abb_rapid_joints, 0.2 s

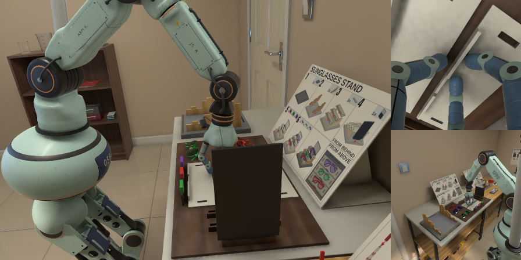R joints 17 40 99 0 41 -18, 439 -157 31, -14 0 -99, 99 1 -14, 24, tips 0 -20 147, 18 10 146, -17 10 146. Torso joints 276. Base. Camera 386 -872 473, 0 92 -40, 100 -3 -9
MoveAbsJ [17.3,39.9,99.3,-0.3,40.8,-17.7], vmax, fine, tool0;
g_MoveTo 24.2;
Set_thumb [0.0,-20.1,146.7];
Set_index [17.6,10.3,146.4];
Set_middle [-17.0,10.2,146.1];
Set_torso [276.3];
Set_base [0.0,0.0,0.0];

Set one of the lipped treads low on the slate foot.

g_MoveTo 15.5;
Set_thumb [0.0,-15.2,146.7];
Set_index [13.6,8.3,146.4];
Set_middle [-14.0,8.2,146.1];
Set_base [0.2,0.0,0.0];
